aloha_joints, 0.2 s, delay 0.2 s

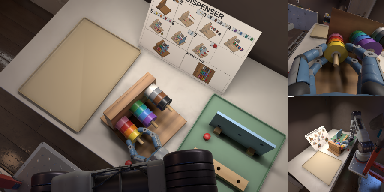R joints 51 51 128 52 82 -106, 608 -67 65, 22 97 -14, 95 -18 27, 40, tips 19 -28 146, 18 28 146, -18 28 146, -18 -28 146. Torso joints 342. Base. Camera 414 -245 1124, 30 22 -93, 57 -82 -1
[0.894, 0.897, 2.242, 0.900, 1.435, -1.848, 0.32, 0.019, -0.028, 0.146, 0.018, 0.028, 0.146, -0.018, 0.028, 0.146, -0.018, -0.028, 0.146, 0.342, 0.000, 0.000, 0.000]

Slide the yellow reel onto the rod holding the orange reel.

[0.895, 0.897, 2.239, 0.899, 1.437, -1.846, 0.34, 0.019, -0.029, 0.146, 0.018, 0.029, 0.147, -0.018, 0.028, 0.147, -0.018, -0.029, 0.147, 0.342, 0.000, 0.000, 0.000]
